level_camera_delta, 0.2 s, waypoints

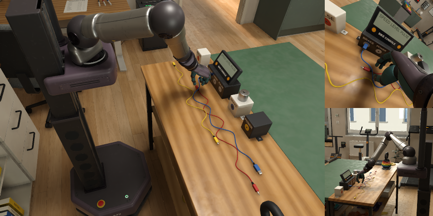R 187 753 920, -3 100 7, 98 1 19, 24, tips 15 28 124, 24 66 125, 6 66 125, -10 40 66, -21 39 59. Base. Camera 816, 0 71 70, 100 -1 0

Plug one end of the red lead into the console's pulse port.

R502513508499494499501t500499500i500500500m500500500r500500500l500500499
